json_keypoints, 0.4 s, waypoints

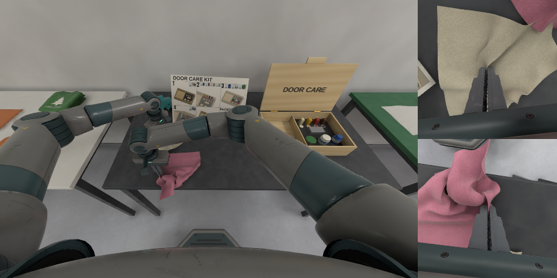R 435 227 30, 2 0 -100, 1 100 0, 2. L 654 258 14, -1 0 -100, -91 42 1, 3. Base. Head 0 52. Camera 126 1 682, 62 0 -79, 0 -100 0
{"right": {"points": [432.3, 227.3, 149.6, 434.9, 216.2, 29.6, 435.1, 238.7, 29.6]}, "left": {"points": [655.0, 257.6, 133.9, 643.7, 263.0, 14.0, 664.9, 253.2, 13.8]}, "base": [0.0, 0.0, 0.000], "head": [0.000, 0.906]}

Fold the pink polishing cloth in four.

{"right": {"points": [422.2, 228.5, 149.9, 421.0, 218.3, 29.9, 421.2, 238.3, 29.9]}, "left": {"points": [655.3, 258.7, 112.6, 643.8, 264.3, -7.4, 666.7, 253.6, -7.4]}, "base": [-0.2, -0.1, 0.000]}
